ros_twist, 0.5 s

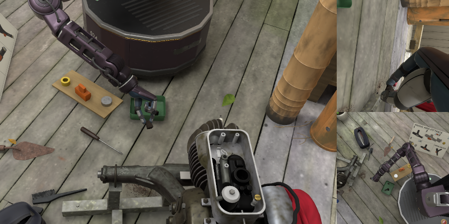R 432 -330 145, 62 -31 -72, 41 91 -4, 3, tips 13 28 104, 13 49 106, 6 38 53, -8 36 48, -18 35 43. Base. Camera 961 -812 1041, -44 47 -76, 63 77 11

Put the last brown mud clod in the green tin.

twist: {linear: {x: -0.150, y: 0.144, z: -0.085}, angular: {x: 0.20, y: 0.46, z: 0.27}}
gripper: {position: 0.000}
thumb: {thumb_x: 0.000, thumb_y: 0.000, thumb_z: 0.000}
index: {index_x: 0.000, index_y: 0.000, index_z: 0.000}
middle: {middle_x: 0.000, middle_y: 0.000, middle_z: 0.000}
ring: {ring_x: 0.000, ring_y: 0.000, ring_z: 0.000}
little: {little_x: 0.000, little_y: 0.000, little_z: 0.000}
cmd_vel: {linear: {x: 0.000, y: 0.000}, angular: {z: 0.000}}
